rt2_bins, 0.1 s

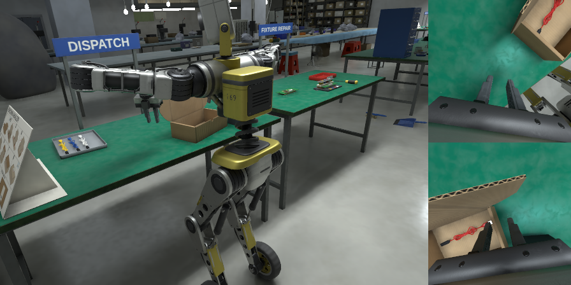R 437 -273 135, 28 3 -96, 8 -100 -1, 34. L 355 163 149, 11 -16 -98, -81 -59 1, 30. Base. Camera -732 777 552, 68 -61 -40, -68 -73 -4

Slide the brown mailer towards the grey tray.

0 125 128 128 128 129 130 177 137 145 126 126 127 141 186 128 128 128
